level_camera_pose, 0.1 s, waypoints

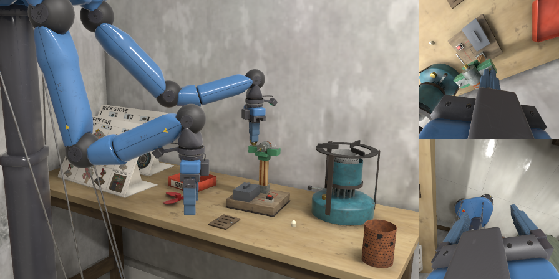R -45 456 1174, 0 100 0, -4 0 -100, 94. L 170 423 1760, 1 100 0, -34 0 94, 2. Base. Camera 666, 0 24 97, 100 0 0
R489614544500600500496500400094 L542606690501600500466500594002 B500500500

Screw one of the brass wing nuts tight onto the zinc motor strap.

L542606690501600500466500594000
